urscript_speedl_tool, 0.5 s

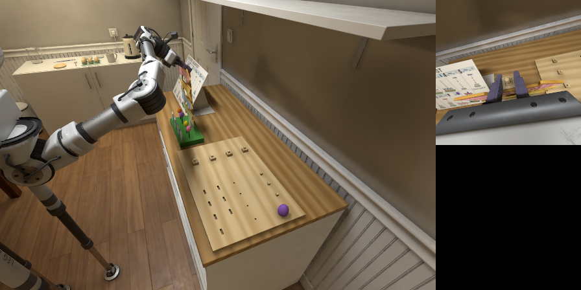R -138 322 989, 71 64 28, 37 0 -93, 23. Base. Camera 1498, 0 62 78, 100 -1 0

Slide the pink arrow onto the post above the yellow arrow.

speedl(in_tool([0.000, 0.000, 0.000, 0.00, 0.00, 0.00]), a=5)
rq_move(173)
set_base([0.000, 0.000, 0.000])
